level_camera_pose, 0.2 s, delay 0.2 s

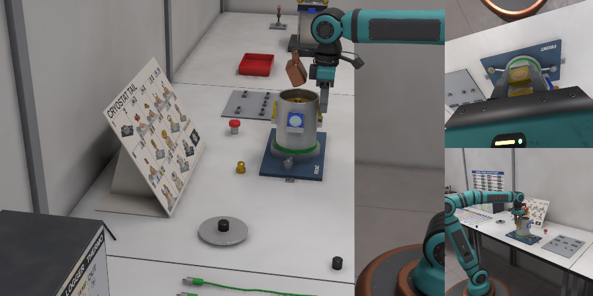R 285 673 1667, 1 100 0, -19 0 -98, 39. Camera 827, 0 44 90, 100 -1 0
R571668667501600500481500402039

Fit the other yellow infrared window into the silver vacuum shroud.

R571673667501600499481500402029
